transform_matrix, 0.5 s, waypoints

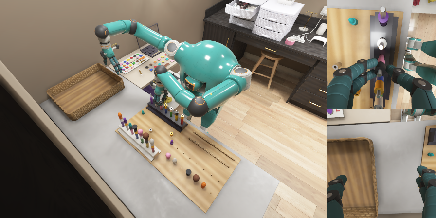R 416 -460 266, 0 0 -100, 0 100 0, 126, tips 0 -75 146, 12 74 147, -12 74 147. L 337 -108 121, 4 0 -100, -100 0 -4, 15, tips 0 17 145, 12 -15 146, -12 -15 147. Base. Camera 881 430 955, -47 -45 -76, -67 74 -2
right matrix: -1.000 0.004 -0.002 0.416 0.004 1.000 -0.003 -0.460 0.002 -0.003 -1.000 0.266; gripper: 0.126; thumb: 0.000 -0.075 0.146; index: 0.012 0.074 0.147; middle: -0.012 0.074 0.147
left matrix: -0.004 -0.999 0.038 0.337 -1.000 0.004 0.002 -0.108 -0.002 -0.038 -0.999 0.121; gripper: 0.015; thumb: 0.000 0.017 0.145; index: 0.012 -0.015 0.146; middle: -0.012 -0.015 0.147
base: 0.000 0.000 0.000

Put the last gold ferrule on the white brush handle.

right matrix: -1.000 -0.001 0.002 0.416 -0.001 1.000 0.000 -0.460 -0.002 0.000 -1.000 0.266
left matrix: -0.003 -0.999 0.036 0.339 -1.000 0.003 -0.007 -0.103 0.007 -0.036 -0.999 0.145; gripper: 0.024; thumb: 0.000 0.021 0.145; index: 0.012 -0.021 0.146; middle: -0.012 -0.021 0.147
